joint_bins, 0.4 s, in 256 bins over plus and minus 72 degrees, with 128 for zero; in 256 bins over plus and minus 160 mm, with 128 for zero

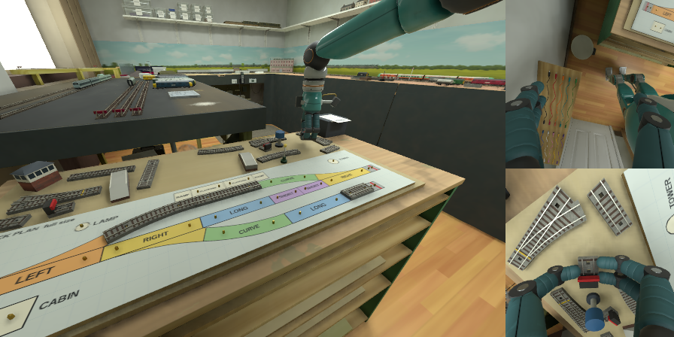R joints 68 77 -76 53 104 -72 -146, 478 -591 39, -2 0 -100, -70 71 2, 21, tips 0 -21 130, 12 17 130, -12 17 130. L joints 99 116 -60 127 122 -102 124, 272 377 342, 0 0 -100, -9 -100 0, 126, tips 0 75 145, 12 -74 147, -12 -74 147. Torso joints 473. Base. Head -43 30. Camera 174 -62 253, 64 -59 -49, -68 -73 0

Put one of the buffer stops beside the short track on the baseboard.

128 129 128 129 128 128 128 11 128 128 128 128 128 128 128 128 128 128 128 128 128 128 128 128 255 128 128 128 128 128 128 128 128 128 128 128 128 128 128 128
